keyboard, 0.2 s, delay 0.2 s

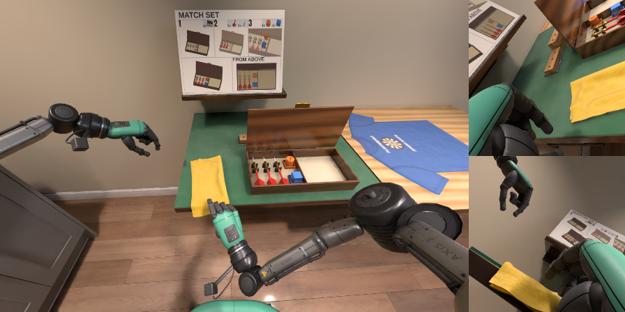R -72 515 276, -43 47 77, -22 -89 41, 33, tips 15 14 124, 15 80 126, 6 44 74, -10 40 66, -22 39 59. L -277 380 422, 22 97 13, -81 26 -52, 10, tips 15 -29 124, 15 -65 126, 7 -43 74, -10 -40 66, -21 -39 60. Base. Head 0 39. Camera 512, 0 69 72, 100 0 0

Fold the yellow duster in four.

R> a1 r1 w4 L> x1
